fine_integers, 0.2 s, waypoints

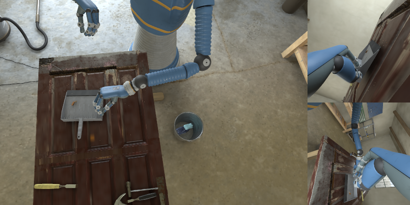R 623 -112 1095, 60 26 -76, -19 97 18, 40, tips 27 42 198, 37 107 200, 8 108 200, -22 109 194. L 909 216 877, 71 4 -70, -46 78 -42, 0, tips 26 -63 197, 38 -85 200, 6 -90 201, -22 -78 193. Camera 1079 650 2160, -30 -15 -94, -60 80 6
62329,-11153,109530,-1593,24494,3065,3979,2660,4209,19831,3723,10737,19984,758,10819,19965,-2206,10862,19375,90919,21605,87664,-7952,22305,-2760,0,2642,-6318,19737,3810,-8487,19970,625,-9017,20076,-2177,-7788,19257

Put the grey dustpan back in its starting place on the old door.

62323,-11159,109529,-1593,24493,3055,3992,2665,4211,19836,3727,10758,19989,761,10759,19947,-2206,10823,19363,90971,21590,87476,-8074,22338,-2558,0,3188,-9521,18436,3603,-6646,19164,769,-7694,19427,-2179,-7819,19279
